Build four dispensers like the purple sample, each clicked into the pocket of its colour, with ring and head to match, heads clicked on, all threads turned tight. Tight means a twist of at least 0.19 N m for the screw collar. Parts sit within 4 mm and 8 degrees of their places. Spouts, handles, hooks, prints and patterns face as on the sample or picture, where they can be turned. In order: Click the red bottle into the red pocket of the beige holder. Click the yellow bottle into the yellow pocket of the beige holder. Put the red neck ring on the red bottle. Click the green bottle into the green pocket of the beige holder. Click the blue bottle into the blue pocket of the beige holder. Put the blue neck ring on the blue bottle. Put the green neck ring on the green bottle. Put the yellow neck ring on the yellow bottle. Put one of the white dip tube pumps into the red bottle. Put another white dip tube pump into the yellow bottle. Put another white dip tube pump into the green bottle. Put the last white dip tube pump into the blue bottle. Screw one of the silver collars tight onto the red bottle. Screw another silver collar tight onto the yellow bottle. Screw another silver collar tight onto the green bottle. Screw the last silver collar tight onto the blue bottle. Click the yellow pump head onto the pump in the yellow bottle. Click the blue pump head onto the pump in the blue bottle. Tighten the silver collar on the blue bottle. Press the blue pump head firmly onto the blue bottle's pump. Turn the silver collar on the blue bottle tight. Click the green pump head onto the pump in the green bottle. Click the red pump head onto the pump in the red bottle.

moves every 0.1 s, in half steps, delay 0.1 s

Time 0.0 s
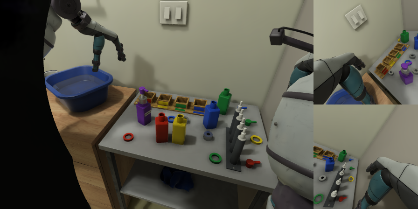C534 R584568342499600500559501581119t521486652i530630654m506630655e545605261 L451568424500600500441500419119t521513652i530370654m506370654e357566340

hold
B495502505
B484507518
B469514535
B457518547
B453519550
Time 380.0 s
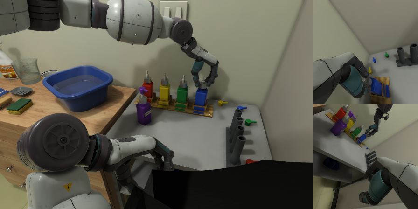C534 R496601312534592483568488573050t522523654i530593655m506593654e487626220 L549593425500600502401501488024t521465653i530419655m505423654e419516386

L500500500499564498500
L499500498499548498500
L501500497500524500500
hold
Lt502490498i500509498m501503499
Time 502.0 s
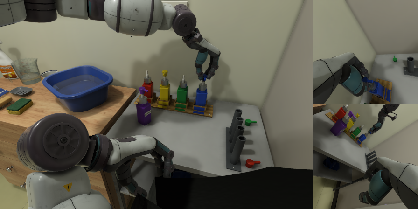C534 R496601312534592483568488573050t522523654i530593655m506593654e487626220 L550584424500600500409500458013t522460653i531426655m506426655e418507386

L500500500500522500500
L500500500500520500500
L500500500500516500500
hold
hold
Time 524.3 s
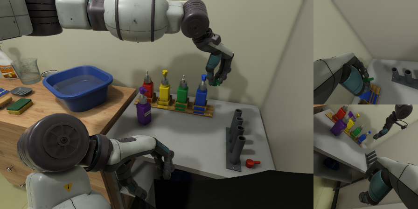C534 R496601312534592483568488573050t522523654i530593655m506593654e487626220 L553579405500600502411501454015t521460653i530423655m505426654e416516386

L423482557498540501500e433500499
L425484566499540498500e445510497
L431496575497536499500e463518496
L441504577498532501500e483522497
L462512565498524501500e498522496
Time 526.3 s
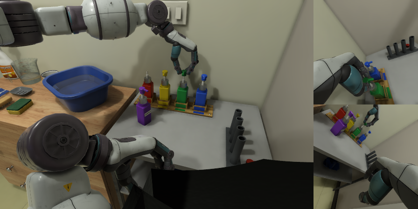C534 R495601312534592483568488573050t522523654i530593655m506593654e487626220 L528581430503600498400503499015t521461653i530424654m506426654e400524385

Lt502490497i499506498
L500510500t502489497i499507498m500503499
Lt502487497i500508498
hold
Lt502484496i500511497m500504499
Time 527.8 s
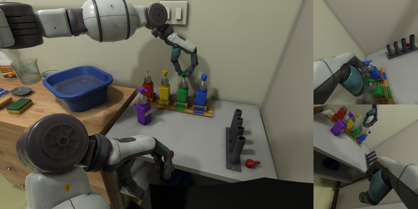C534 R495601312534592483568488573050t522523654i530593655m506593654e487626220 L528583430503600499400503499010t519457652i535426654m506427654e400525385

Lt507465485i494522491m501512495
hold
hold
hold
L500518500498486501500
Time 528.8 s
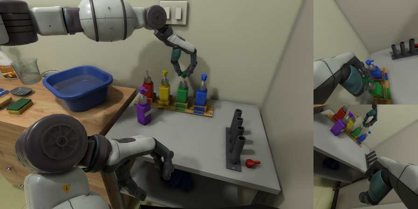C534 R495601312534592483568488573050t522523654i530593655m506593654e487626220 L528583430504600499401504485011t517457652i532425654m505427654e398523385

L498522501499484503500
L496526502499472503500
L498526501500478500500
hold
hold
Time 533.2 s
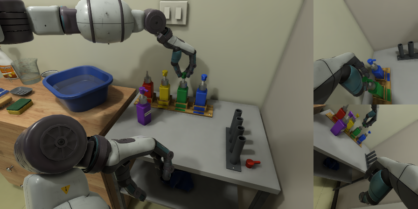C534 R495601311534592484568488573050t522523654i530593655m506593654e487626220 L528585430505600500404505471011t517457652i532425654m505427654e395522385

L496546502
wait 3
L496536502
L496528502
L499518503
L498510501
L498510501
hold
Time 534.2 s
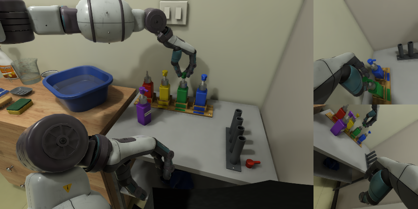C534 R496601312534592483568488573050t522523654i530593655m506593654e487626220 L528584430504600500404504472011t518457652i532425654m505426654e395521385

L498510501
hold
hold
hold
L498508501
hold
hold
hold
L500500500500500500500
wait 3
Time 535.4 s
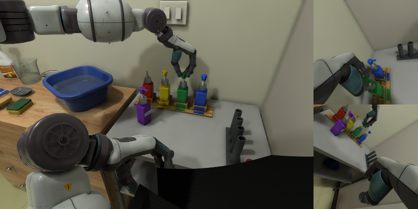C534 R496601312534592483568488573050t522523654i530593655m506593654e487626220 L528584430504600499404503472011t518457652i532425655m505426654e395521385

L498504501t505478493i498515495m501508497
L499508503t501496499i500503499m500501499
Lt500501500i500499500m500499500
hold
Lt500501500i499499500m500499500
L500508500m500499500
Lt500503500i500497500m500496500
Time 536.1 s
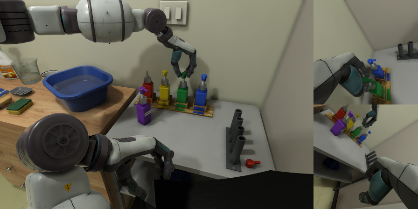C534 R496601312534592483568488573050t522523654i530593655m506593654e487626220 L528585430504600500404504472015t518460652i532423655m505425654e395521385

Lt502508500i499493499m501491500
Lt503510501i499491499m501491500
Lt503506501i498494500m501495500
Li499499500
hold
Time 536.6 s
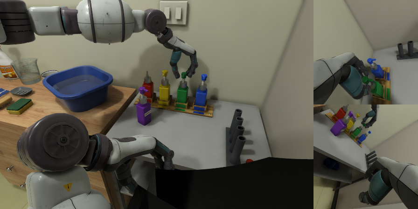C534 R496601312534592483568488573050t522523654i530593655m506593654e487626220 L528585430504600499404503472033t520469653i531414654m506415654e395522385

L500498500
L500486500t501500500
L501472497
L508462485498496501500
L518460467499492503500
L533466440501486502500e511468504
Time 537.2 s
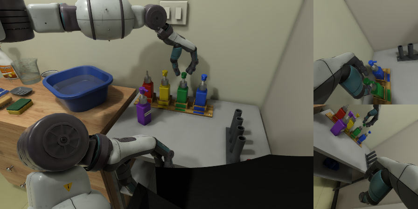C534 R495601312534592483568488573050t522523654i530593655m506593654e487626220 L529579428503600499405503470033t521468653i530415654m506416654e395518385

L545478417501480502500e515472504
L551490403500476500500e527480505
L554496399500474500500e537488504
L554498399500472500500
L555500401501470502500
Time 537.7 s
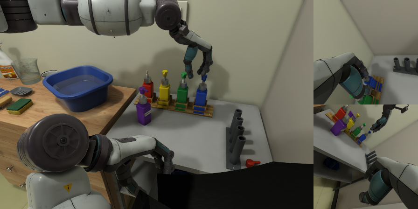C534 R496601312534592483568488573050t522523654i530593655m506593654e487626220 L539575409503600500411502454033t521468653i530415654m506416654e400514386

L554506399499468503500
L556506398499468503500e581502499
L554508399498466501500e589500496
L555512401501466502500e600504490
L555518401499466503500e606512485
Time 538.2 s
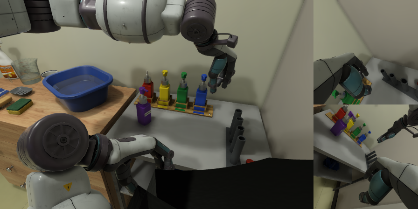C534 R496601312534592483568488573050t522523654i530593655m506593654e487626220 L555576380502600500430501428033t521468653i530415654m506416654e424515385

L555522401499468503500e612516480
L553528402499470503500e611522474
L552536404499470503500e613528467
L550546410501470502500e607534460
L545562417501472502500e598544456
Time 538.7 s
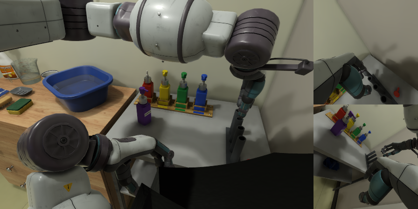C534 R496601312534592483568488573050t522523654i530593655m506593654e487626220 L567582358500600500451500413033t521468653i530415654m506416654e447519380

L534580437501476502500e577554457
L521594457498480501500e555560463
L510600480498484501500e531560472
L504592494500490500500e515552480
L501572502e505538487
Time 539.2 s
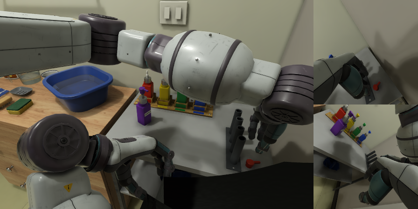C534 R496601312534592483568488573050t522523654i530593655m506593654e487626220 L575605343499600499471499404033t521468653i530415654m506416654e466536369

L499552498e500528491
L499530498e498516496
L499514498
L501504502
hold
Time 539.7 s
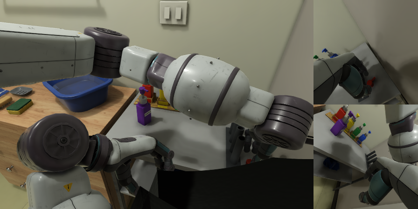C534 R496601312534592483568488573050t522523654i530593655m506593654e487626220 L575615343499600500471500404033t521468653i530415654m506416654e466540368

hold
hold
L500508500
L500516500
L500520500
L503518501
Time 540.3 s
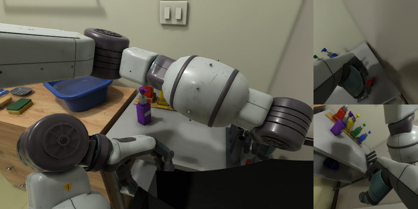C534 R496601312534592483568488573050t522523654i530593655m506593654e487626220 L575617343499600500471500404033t521468653i530415654m506416654e466541368

L501522502
L500524500
L500520500
L500512500
hold
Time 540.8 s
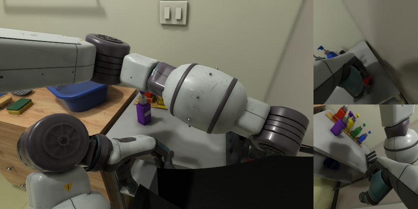C534 R496601312534592483568488573050t522523654i530593655m506593654e487626220 L575622343499600500471500404033t521468653i530415654m506416654e466544366

hold
hold
Lt500497500i499502500m500503500
L500502500t500495500i499504500m500505500
Lm500505500
Lt500496500i500504500m500505500
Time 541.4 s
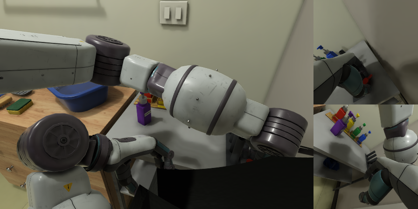C534 R496601312534592483568488573050t522523654i530593655m506593654e487626220 L575623343499600500471500404025t522465653i529418654m506420654e466544366

Lt500496500i500504500m500505500
Li500504500m500505500
Lt500496500i500504500m500505500
Lt500501500i500499500m500505500
L500500500500502500500m500502500
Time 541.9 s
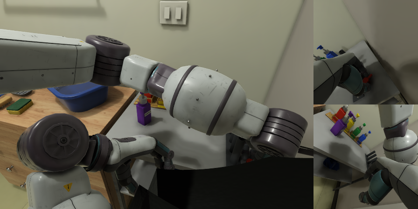C534 R496601312534592483568488573050t522523654i530593655m506593654e487626220 L575623343499600500471500404017t522462653i530422655m506426655e466544366

Lt500495499i500503499m500501499
Lt501489497i500507498m500501498
Lt500491498i500505499m500501499
L500498500t500491498i500505499m500502499e501492502
L500484500m500503499e502486504
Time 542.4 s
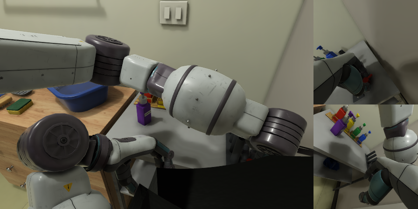C534 R496601312534592483568488573050t522523654i530593655m506593654e487626220 L575623343499600500470500405016t521460653i530422654m506426654e465544366

L500466500t501492498i500506499e501480506
L500436500e499468512
L500412500t501491498i500507498e498454514
L500394500500506500500e493442519
L495390504500514500500t501489497i500508497m500504498e483436524
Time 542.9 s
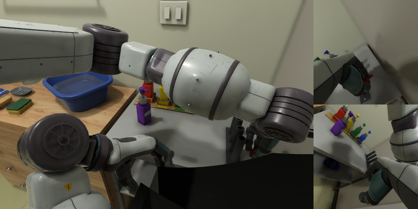C534 R496601312534592483568488573050t522523654i530593655m506593654e487626220 L575608344500600500470500405015t521460653i530423655m506426654e465537369

L478402524498522501500t502488497e455438537
L458420547498528501500t502487497i499508498m500505499e422442546
L440442569500534500500m501504499e393452551
L431454579500538500500i499509498e376460548
L429470580498540501500e371470541
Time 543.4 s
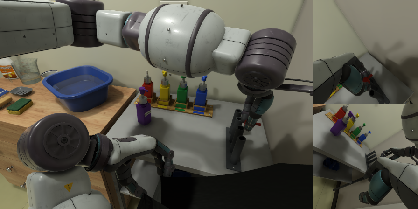C534 R496601312534592483568488573050t522523654i530593655m506593654e487626220 L566587354500600501448500414014t522460653i530422655m506427654e451522378

L432474576498540501500e371474532
L434480576500540500500e376478523
L436482575500540500500e382480516
L437486572499540498500e389482508
L439486571499540498500e397482502
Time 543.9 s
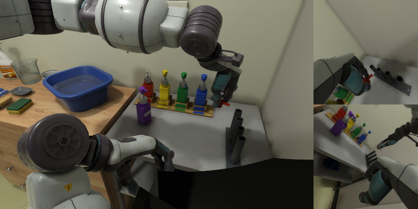C534 R496601312534592483568488573050t522523654i530593655m506593654e487626220 L549581373499600501421500438014t522460653i530423655m506427654e420515386

L440488570498540501500
L440492569498540501500
L441492568500540500500
L442490569499540498500
L442490569498540501500e446492493
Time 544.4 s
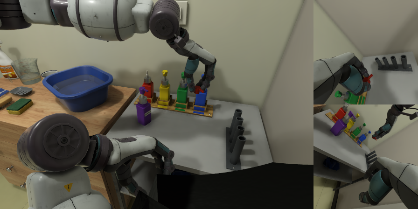C534 R496601312534592483568488573050t522523654i530593655m506593654e487626220 L533578390499600501405500470014t522460653i530423655m506427654e396512385

L440492569498540501500e452498492
L440494569500540500500e461510492
L439496571500540500500e468520493
L437496572500540500500e478522495
L433496574498540501500e487522495
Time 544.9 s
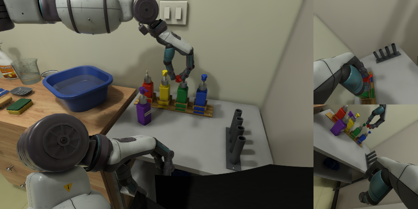C534 R496601312534592483568488573050t522523654i530593655m506593654e487626220 L518576408500600501400500506014t522460653i530423655m506427654e384513383

L432494576501540502500e496518497
L431496579501540502500e507516501
L429500583499540503500e517514503
L428502585499538503500e524508504
L432504581501534502500e529504506
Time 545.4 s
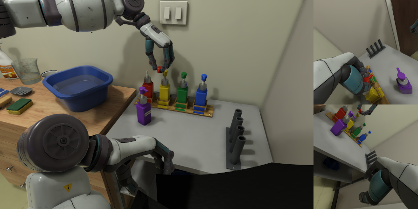C534 R496601312534592483568488573050t522523654i530593655m506593654e487626220 L498575431501600500410501543014t522460653i530423655m506427654e384518383

L438510569501528502500e529504506
L455514550502520504500
L473518531502512504500
L489516514
L497510504
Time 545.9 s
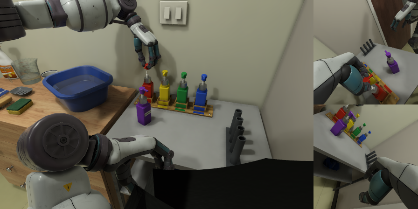C534 R496601312534592483568488573050t522523654i530593655m506593654e487626220 L487578442501600500417501556014t522460653i530423655m506427654e389520384

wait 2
L500500500
hold
L501502502
L499506507496492502500
L496512511494486501500
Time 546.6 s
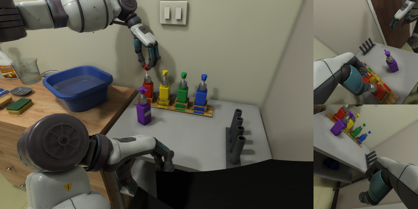C534 R496601312534592483568488573050t522523654i530593655m506593654e487626220 L487578443500600500417500556014t522460653i530423655m506427654e389520384

L495516509496488500500
L497520504
L501516502
L500512500
L500510500
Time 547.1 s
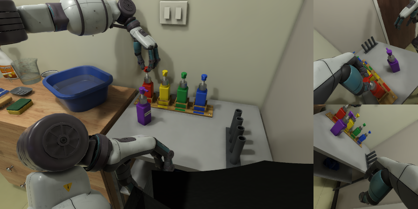C534 R495601312534592483568488573050t522523654i530593655m506593654e487626220 L487582444500600498414501550014t522460653i530423655m506427654e389522384

Lm500503499
hold
hold
Lt503478492i500516494m500506498
L501508502t505466486i499524491m500510496
L501510502t505463483i499526489m501511495
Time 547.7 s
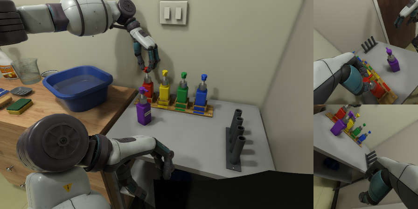C534 R496601312534592483568488573050t522523654i530593655m506593654e487626220 L487582444500600498414501550013t522459653i530423654m506428654e389522384

L502510499t505462484i499527489m501512495
L502512499t505463484
L500516500
L500520500
L500522500
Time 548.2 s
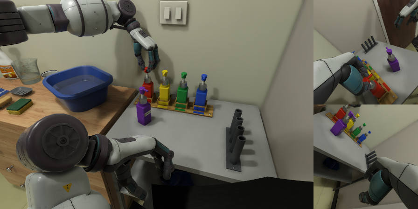C534 R495601312534592483568488573050t522523654i530593655m506593654e487626220 L487583444500600498414501550012t522459653i531424654m506428654e389523384

hold
hold
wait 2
L500508500
L500504500
hold
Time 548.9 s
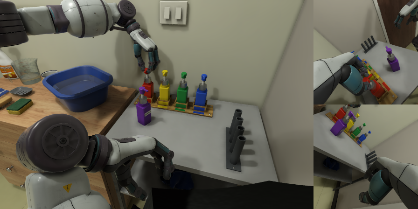C534 R495601312534592483568488573050t522523654i530593655m506593654e487626220 L487584444500600498414501550012t522458653i531424654m506428654e390523384

L500504500
Le501492502
hold
hold
Lt503471489i498521492m501509496
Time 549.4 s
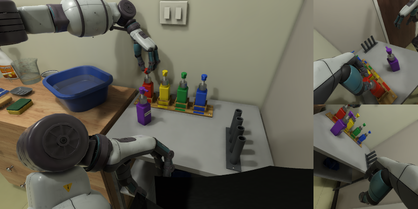C534 R496601312534592483568488573050t522523654i530593655m506593654e487626220 L487584444500600498414501550012t522459653i530423655m506428654e389522384

Lt501490497i499507498m500503499
Lt500501500i501500500m500499500
L500504500i501500500
Li500499500m500499500
Lt500500499m500499500
Lt500502500i500497500m500497500
Lt500506500i500493500m500490500
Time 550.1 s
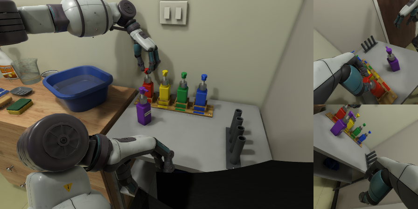C534 R496601312534592483568488573050t522523654i530593655m506593654e487626220 L487584444500600498414501550018t522462653i531421655m505426654e389522384

Lt500509500i500490499m500487499
Lt500506500i499495500m500491500
Li499499500m500497500
Li499503500
L500498500m500501500
L500486500t500499500
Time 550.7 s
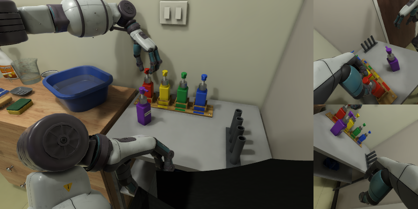C534 R496601312534592483568488573050t522523654i530593655m506593654e487626220 L486584444500600498414501550034t522469653i530415655m505415654e389522384

L499468498m500501500
L498438492
L493418481503500501500
L487418464e455460493
L482434449
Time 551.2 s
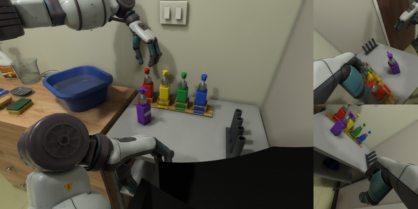C534 R496601312534592483568488573050t522523654i530593655m506593654e487626220 L486573443500600498414500550032t522468653i530416654m505416654e387518384

L483462450500500500500
L488484461
L495502480
L499506494
hold
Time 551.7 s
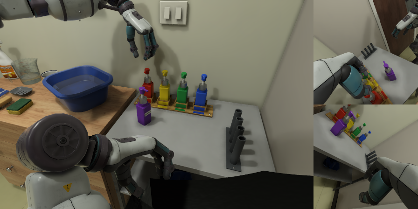C534 R496601312534592483568488573050t522523654i530593655m506593654e487626220 L483564432499600500414500550032t522468653i530416654m505416654e376514381

hold
hold
hold
hold
hold
